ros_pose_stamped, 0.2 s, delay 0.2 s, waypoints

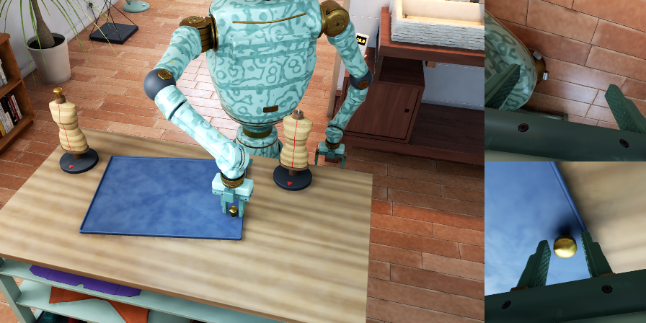R 543 -248 869, 0 0 -100, 54 84 0, 40. L 12 358 462, 0 0 -100, 47 88 0, 110. Base. Camera 1453 -477 1862, -73 21 -65, 27 96 0
right_pose: {position: {x: 0.5432, y: -0.2479, z: 0.8691}, orientation: {x: 0.284, y: 0.959, z: 0.000, w: 0.001}}
right_gripper: {position: 0.0404}
left_pose: {position: {x: 0.0119, y: 0.3584, z: 0.4620}, orientation: {x: -0.244, y: -0.970, z: 0.001, w: 0.001}}
left_gripper: {position: 0.1100}
base: {forward: 0.0000, left: 0.0000, turn_left: 0.000}

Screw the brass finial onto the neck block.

right_pose: {position: {x: 0.5432, y: -0.2479, z: 0.8693}, orientation: {x: 0.284, y: 0.959, z: 0.000, w: 0.001}}
right_gripper: {position: 0.0206}
base: {forward: -0.0001, left: 0.0000, turn_left: 0.001}
